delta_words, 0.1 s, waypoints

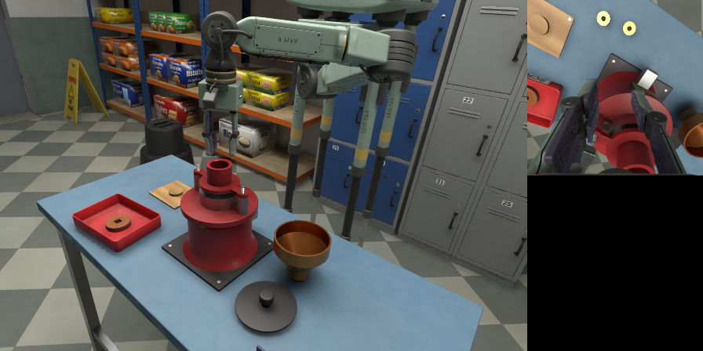R -82 305 705, 0 100 0, 98 0 -19, 37. Camera 512, 2 47 88, 100 -5 0

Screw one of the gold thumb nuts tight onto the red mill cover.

R left 2 down 44 away 34 ccw 12
